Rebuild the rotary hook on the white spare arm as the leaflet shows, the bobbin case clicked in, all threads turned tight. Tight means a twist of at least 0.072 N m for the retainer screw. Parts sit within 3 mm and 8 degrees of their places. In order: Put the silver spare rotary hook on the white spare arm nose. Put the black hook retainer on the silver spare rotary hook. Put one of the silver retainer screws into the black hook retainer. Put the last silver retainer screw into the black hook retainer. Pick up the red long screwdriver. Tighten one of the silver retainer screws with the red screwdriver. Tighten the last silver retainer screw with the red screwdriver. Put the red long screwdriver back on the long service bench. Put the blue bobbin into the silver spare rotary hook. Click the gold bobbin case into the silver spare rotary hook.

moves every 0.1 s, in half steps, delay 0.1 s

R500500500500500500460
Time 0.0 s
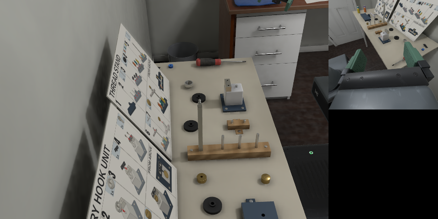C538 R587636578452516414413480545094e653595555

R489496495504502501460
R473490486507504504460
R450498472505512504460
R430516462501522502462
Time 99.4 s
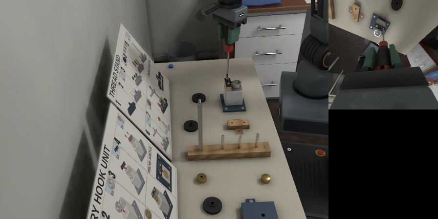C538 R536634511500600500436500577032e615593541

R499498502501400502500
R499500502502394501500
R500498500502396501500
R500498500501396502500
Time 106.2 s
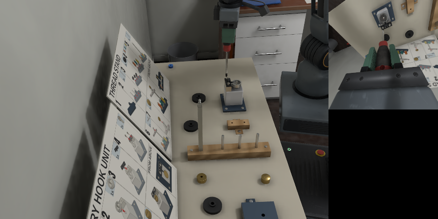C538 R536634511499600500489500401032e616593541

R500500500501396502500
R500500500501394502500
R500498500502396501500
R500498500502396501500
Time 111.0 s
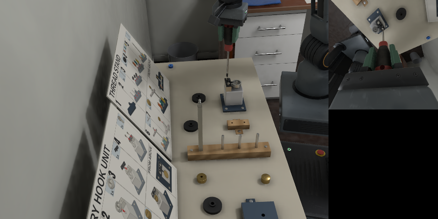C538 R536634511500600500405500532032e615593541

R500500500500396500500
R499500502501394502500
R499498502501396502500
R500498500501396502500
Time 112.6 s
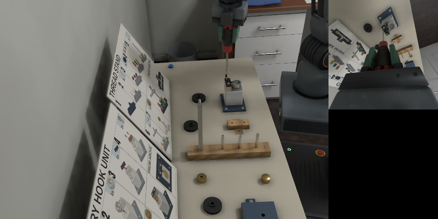C538 R536634511499600499596501473032e616593541

R500498500502396501500
R500500500502396501500
R500502500501402502500
R500508500499440502500
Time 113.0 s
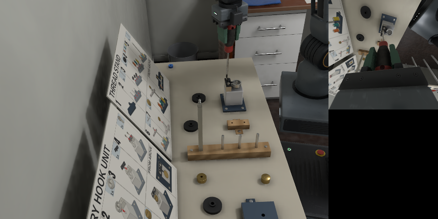C538 R536634511500600499587501549032e615593541

R500514500500478500500
R499510502500496500500
hold
hold
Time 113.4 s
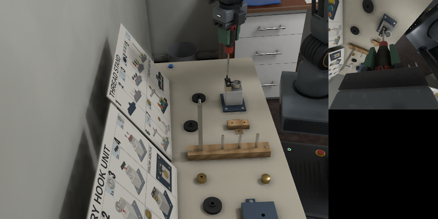C538 R536635511499600499577502564032e616593541

hold
R498508499501546498500
R498508499501590498500
R498510499501604498500
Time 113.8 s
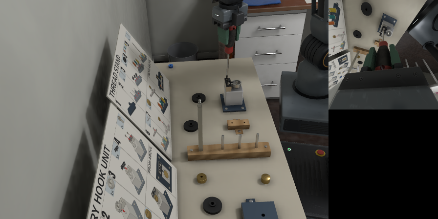C538 R536635511499600499589501545032e616593541

R498510499501606498500
R498510499499606498500
R498510499499608498500
R498510499498608499500
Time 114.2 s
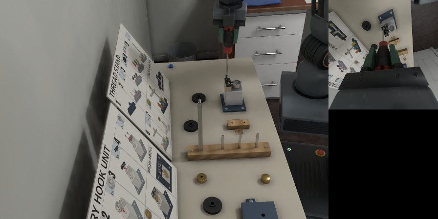C538 R537635511499600499595501469032e616593541

R498510499499608498500
R496510499499606498500
R498510499499608498500
R498510499500608500500
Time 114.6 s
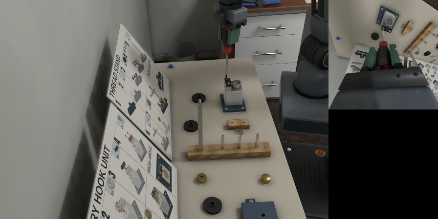C538 R536635511500600500543500410032e616593541

R498510499498606499500
R496510499498606499500
R496510499498608499500
R496510499498608499500
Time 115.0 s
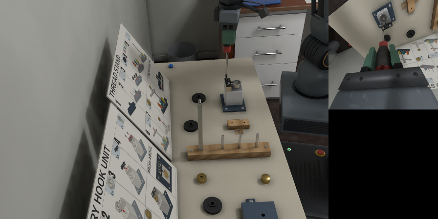C538 R537635511500600501466501406032e616593541

R498510499498608499500
R498510499498606499500
R499510498498608499500
R497510497498608499500
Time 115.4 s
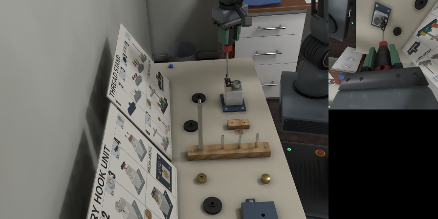C538 R537635511500600501409501459032e615593541

R497510497498608499500
R497510497496608501500
R498510499496608501500
R497510497496606501500
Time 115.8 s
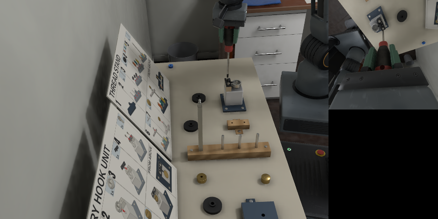C538 R537635511501600501407500537032e615593541

R497508497498600501500
R497500497498564501500
R497494497498516501500
R500492500499460502500
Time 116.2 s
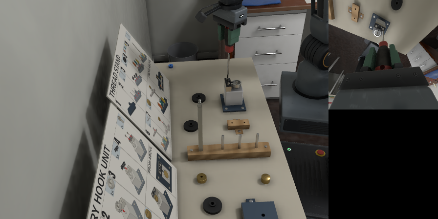C538 R536635511500600500441500581032e615593541

R502494501501418502500
R500498500502400501500
R500500500502396501500
R500500500500396500500
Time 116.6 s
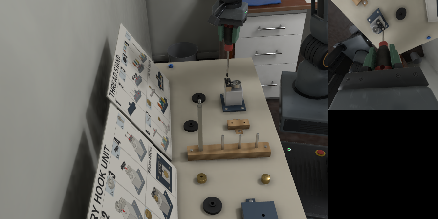C538 R536634511500600500406500533032e615593541

R500500500500394500500
R499500502501396502500
R499500502501396502500
R500498500501394502500
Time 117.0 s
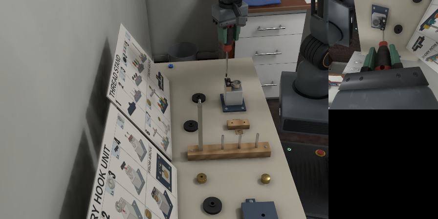C538 R536634511500600500411500455032e615593541

R500500500502396501500
R500500500502394501500
R500500500502394501500
R500500500501396502500
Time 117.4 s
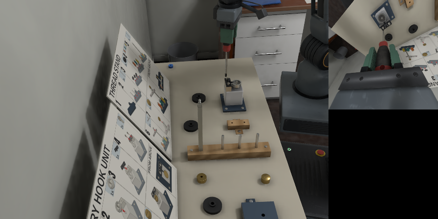C538 R536634511500600500470500405032e616593541

R500500500499396502500
R500498500500396500500
R500500500502396501500
R500500500501396502500
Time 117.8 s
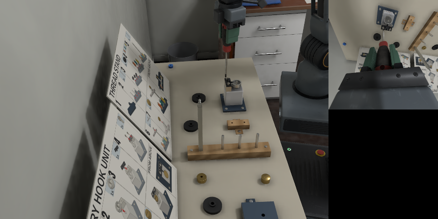C538 R536634511500600500547500412032e616593541

R500500500501394502500
R499500502501396502500
R500500500501396502500
R500498500501396502500
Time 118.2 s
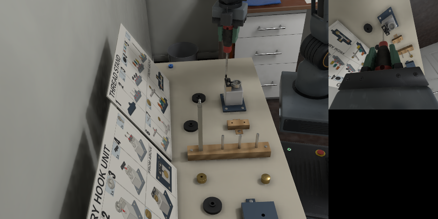C538 R536634511499600499596501472032e616593541

R500498500502396501500
R500500500502394501500
R500502500501402502500
R500508500499438502500
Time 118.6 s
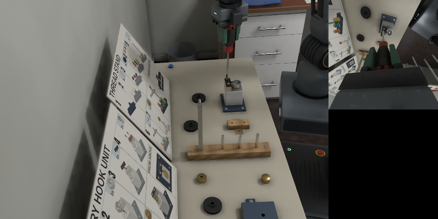C538 R536634511500600499588501548032e615593541

R502514501500478500500
R500510500
hold
hold
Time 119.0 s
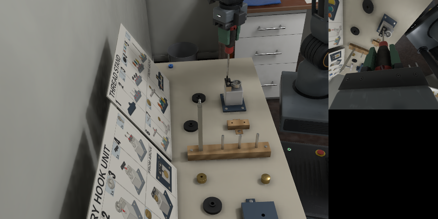C538 R536635511499600499577501564032e616593541

R500500500
R499492502
R501486502
R501486502
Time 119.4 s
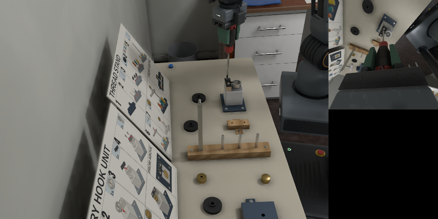C538 R536634511500600499577501563032e616593541

R502492501
hold
R500498500
hold
hold
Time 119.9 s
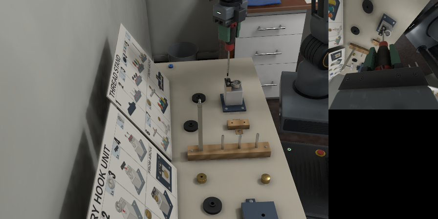C538 R537632511500600499577501563032e616593541

hold
R501502502502500501500
R501504502
R500506500
R500508500
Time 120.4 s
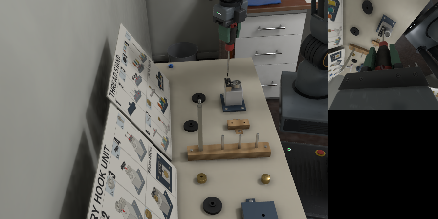C538 R537633511499600500577500563032e616593541

R500508500
R500508500
R500508500
R500506500
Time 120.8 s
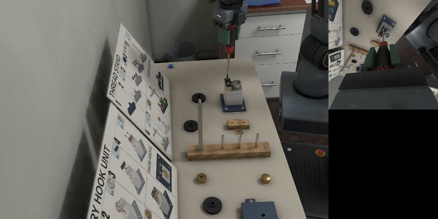C538 R537635511499600500577500563032e616593541

R500506500
R500508500
R500500500
hold
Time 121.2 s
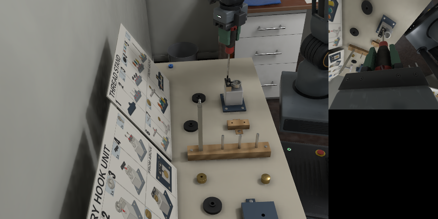C538 R537635511499600500577500563032e616593541

hold
hold
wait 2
R498502499500544500500
R498502499498588499500
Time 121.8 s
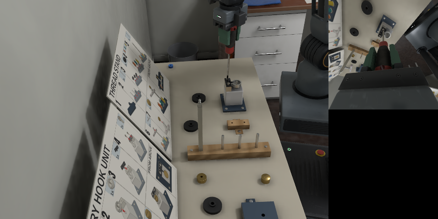C538 R537635511499600500577500563032e616593541

R498502499498602499500
R498504499498604499500
R498504499498604499500
R498502499499606502500
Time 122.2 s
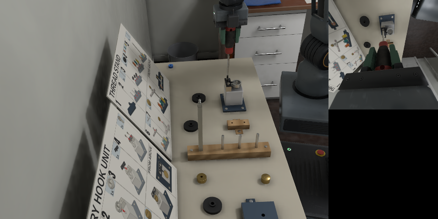C538 R537636511500600501600500497032e616593541

R498502499499606502500
R498502501500606500500
R496502501498604499500
R498502501499606502500
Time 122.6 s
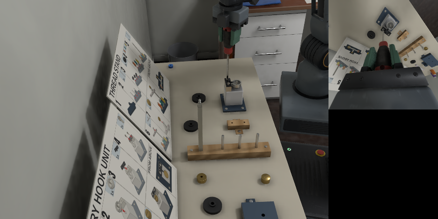C538 R537636511501600500568499426032e616593541

R498502499499604502500
R498502501500604500500
R496502501500604500500
R498502501502604501500
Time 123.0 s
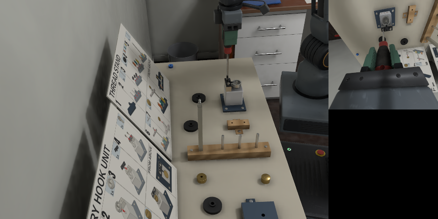C538 R537636511502600499495499400032e616593541

R498502501502604501500
R498502501502606501500
R498502501502604501500
R499502502502604501500
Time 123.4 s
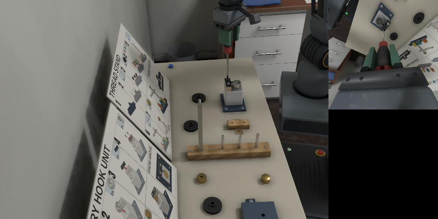C538 R537636511501600499425500434032e616593541

R499502502500606500500
R499502502500606500500
R498502501501604498500
R498502501501604498500
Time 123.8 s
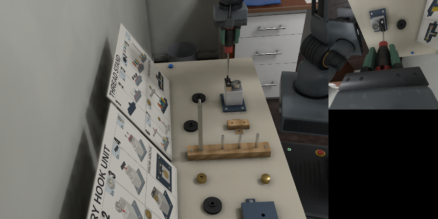C538 R537636511500600498400500508032e616593541

R499502502501604498500
R500502500502596501500
R500494500502562501500
R499486502500514500500
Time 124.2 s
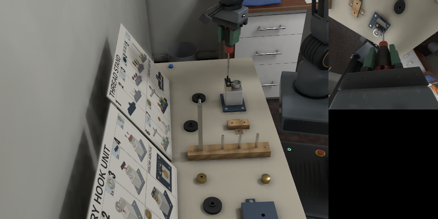C538 R537636511499600499434501575032e616593541

R499488502502460501500
R500494500501416502500
R500500500501398502500
R502500501502396501500
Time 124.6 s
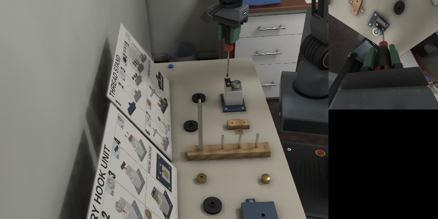C538 R537634511499600499418500557032e616593541

R500498500502396501500
R500498500502396501500
R500500500500396500500
R500500500499396502500
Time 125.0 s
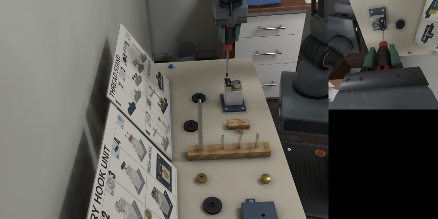C538 R537634511500600499402500482032e616593541

R500500500501396502500
R502500501501394502500
R500500500502394501500
R499500502502394501500
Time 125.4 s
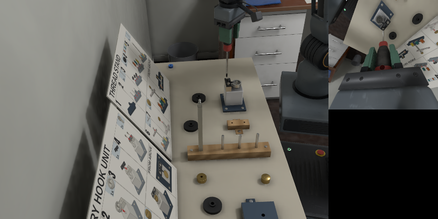C538 R537634511500600499444500417032e616593541

R500500500501396502500
R500500500501394502500
R500498500502394501500
R500498500502394501500
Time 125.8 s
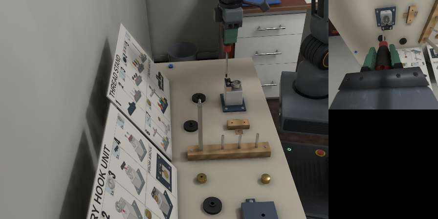C538 R537634511500600500520500402032e616593541

R500500500501396502500
R499500502501398502500
R499500502502396501500
R500500500502394501500
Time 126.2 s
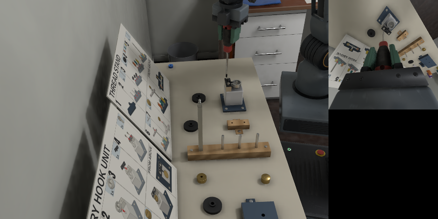C538 R537634511499600501584501445032e616593541

R500500500499394502500
R500498500499394502500
R500498500501396502500
R500500500501402502500
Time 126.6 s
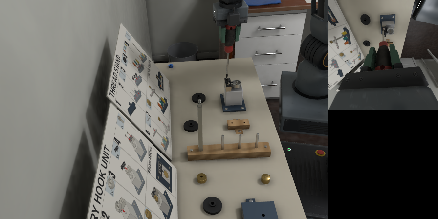C538 R537634511499600500598501522032e616593541

R500508500502440501500
R500514500500480500500
R500512500500496500500
hold
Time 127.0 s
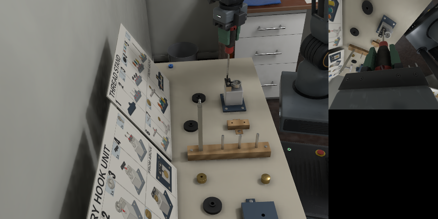C538 R537635511499600500577500564032e616593541

hold
R500502500500544500500
R500502500498590499500
R498502499498606499500
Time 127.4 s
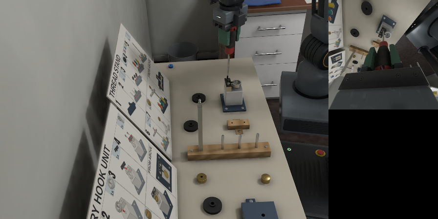C538 R537636511499600500584500554032e616593541

R498502499498606499500
R498502499498606499500
R498502499498606499500
R498502499498606499500
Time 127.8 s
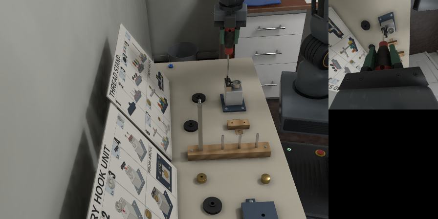C538 R537636511500600501597500477032e616593541

R498502499499604502500
R498502499499606502500
R496502501500606500500
R496502501500606500500
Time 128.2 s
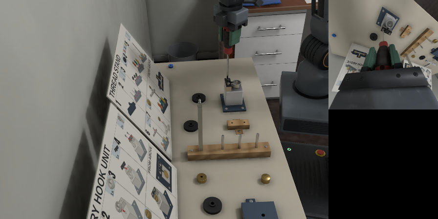C538 R537636511501600500552500415032e616593541

R498502501499606502500
R498502501499606502500
R498502501500606500500
R498502501502606501500
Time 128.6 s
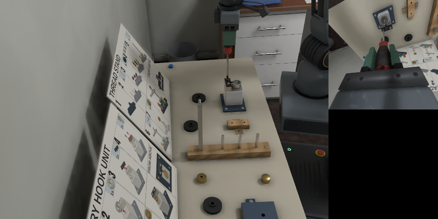C538 R537636511501600499476499403032e616593541

R498502501502606501500
R498502501502606501500
R498502501502606501500
R499502502502604501500
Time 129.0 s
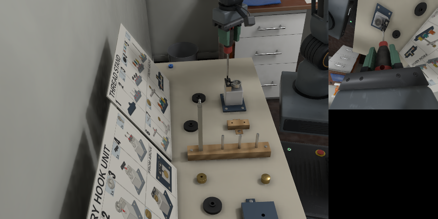C538 R537636511501600498413500450032e616593541

R499502504500606500500
R497502503500606500500
R498502501502606499500
R499502502502604499500
